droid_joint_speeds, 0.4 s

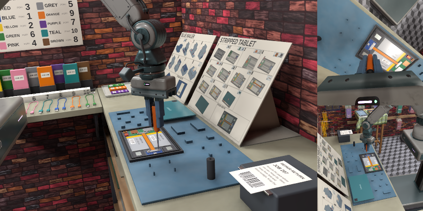R joints -32 45 -39 112 45 39 102, 529 18 92, 0 0 -100, -68 73 0, 15. Torso joints 571. Base. Camera 406 -747 359, 17 95 -28, 98 -19 -8

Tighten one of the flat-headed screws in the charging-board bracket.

[-0.25, 0.16, -0.35, -0.01, 0.32, 0.20, 1.46, 1.00, 0.000, 0.000, 0.000, 0.000]
